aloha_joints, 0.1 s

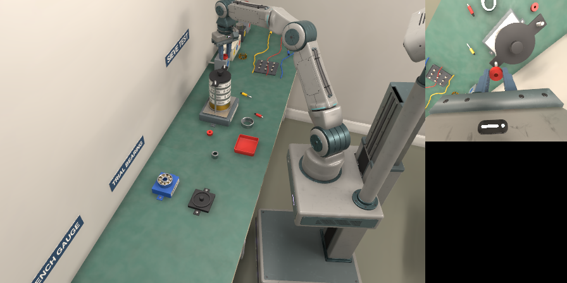R joints 63 37 26 64 -16 82 -164, 455 -458 1081, 0 -1 -100, 83 56 0, 26. Torso joints 482. Base. Camera 430 909 1927, 4 -70 -71, -100 -5 -1
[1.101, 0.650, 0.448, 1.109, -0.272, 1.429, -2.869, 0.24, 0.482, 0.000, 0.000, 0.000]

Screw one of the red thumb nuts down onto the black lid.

[1.103, 0.651, 0.447, 1.125, -0.273, 1.412, -2.866, 0.00, 0.482, 0.000, 0.000, 0.000]
